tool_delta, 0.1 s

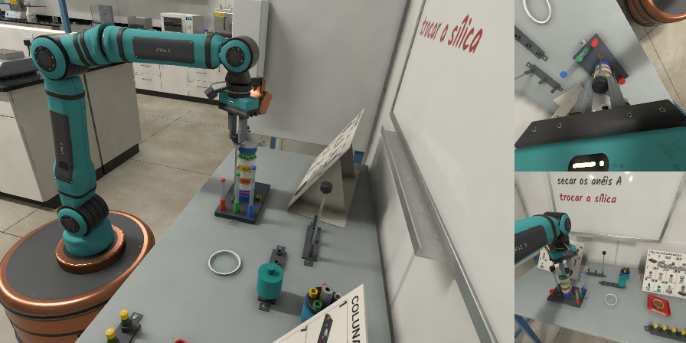R -35 340 812, 0 100 0, -74 0 67, 27. Camera 588, 3 49 87, 100 -7 0

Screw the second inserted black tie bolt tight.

R500500500500500565492
